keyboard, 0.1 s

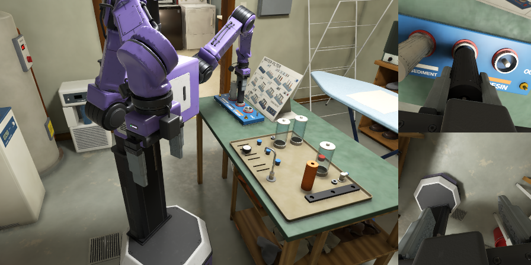R -81 320 413, 0 100 0, -58 0 -82, 94. L 250 584 1500, 1 100 0, 39 0 -92, 39. Base. Camera 736, 0 51 86, 100 1 0

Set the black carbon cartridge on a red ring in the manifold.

L> f3 x10
